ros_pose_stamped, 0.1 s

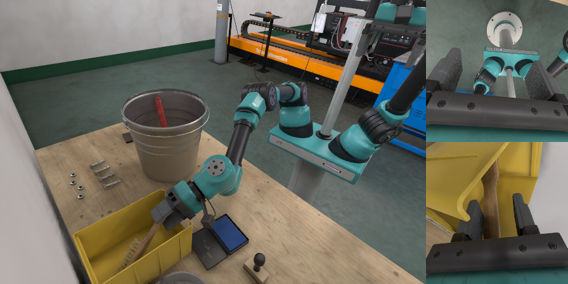R 987 -86 104, 86 -25 -45, 43 -11 89, 44. L 503 168 488, 0 0 -100, -8 -100 0, 94. Camera 1200 247 632, -62 -52 -59, -67 74 5
right_pose: {position: {x: 0.9866, y: -0.0860, z: 0.1037}, orientation: {x: 0.676, y: 0.516, z: 0.312, w: 0.423}}
right_gripper: {position: 0.0443}
left_pose: {position: {x: 0.5030, y: 0.1680, z: 0.4878}, orientation: {x: 0.999, y: -0.043, z: 0.000, w: 0.001}}
left_gripper: {position: 0.0940}

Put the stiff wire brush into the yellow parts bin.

right_pose: {position: {x: 0.9859, y: -0.0854, z: 0.1047}, orientation: {x: 0.676, y: 0.517, z: 0.312, w: 0.422}}
right_gripper: {position: 0.0444}
